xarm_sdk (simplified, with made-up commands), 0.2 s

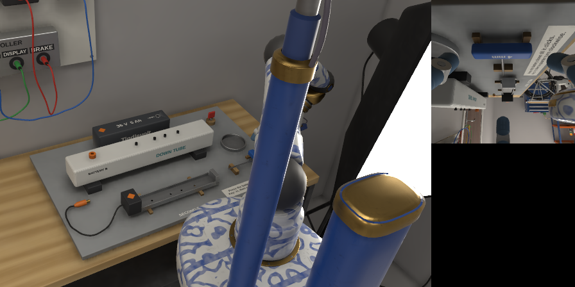R 409 -258 909, -2 68 -73, -88 34 34, 106, tips 0 -61 147, 52 30 146, -53 30 146. Base. Camera -475 548 1797, 65 -46 -61, -50 -86 11
arm.set_servo_cartesian([409.2, -258.5, 909.5, 155.1, 36.1, -126.7])
arm.set_gripper_position(631)
arm.move_thumb(0.0, -61.1, 146.6)
arm.move_index(52.4, 30.2, 146.4)
arm.move_middle(-52.7, 30.2, 146.4)
base.move(0.0, 0.0, 0.0)

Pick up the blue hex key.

arm.set_servo_cartesian([409.0, -254.1, 905.2, 155.1, 36.1, -126.7])
arm.set_gripper_position(632)
arm.move_thumb(0.0, -60.5, 146.3)
arm.move_index(52.4, 30.3, 146.3)
arm.move_middle(-53.0, 30.3, 146.3)
base.move(-0.1, 0.1, 0.0)
